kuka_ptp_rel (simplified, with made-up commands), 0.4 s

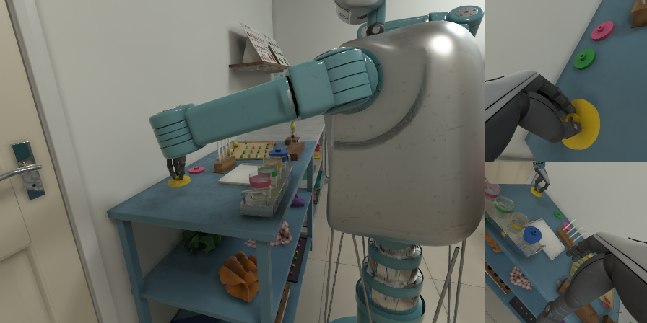R joints 58 132 -29 137 136 -53 -15, 301 -342 331, 0 0 -100, 87 50 0, 96, tips 15 -12 123, 21 106 124, 4 106 125. L joints 82 37 -80 82 54 -58 40, 645 200 90, 0 1 -100, -98 18 0, 13, tips 16 -30 124, 21 -57 125, 4 -58 126. Torso joints 272. Base. Camera -103 705 378, 63 -72 -28, -76 -64 -7

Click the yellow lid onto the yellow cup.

R: PTP_REL {A1 -0.19, A2 -0.09, A3 -0.20, A4 0.11, A5 -0.26, A6 0.28, A7 0.04}
L: PTP_REL {A1 1.74, A2 -0.06, A3 -1.27, A4 16.54, A5 -2.17, A6 -6.81, A7 7.63}
L: GRIP(0.0)
SET_torso({t1 1.4})
